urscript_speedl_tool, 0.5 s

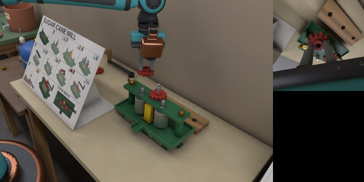R 51 408 738, 1 99 -14, 99 1 11, 27. Base. Camera 591, 2 57 82, 100 -4 0

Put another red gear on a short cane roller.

speedl(in_tool([-0.206, 0.029, -0.056, -0.07, -0.01, -0.48]), a=5)
rq_move(254)
set_base([0.000, 0.000, 0.000])
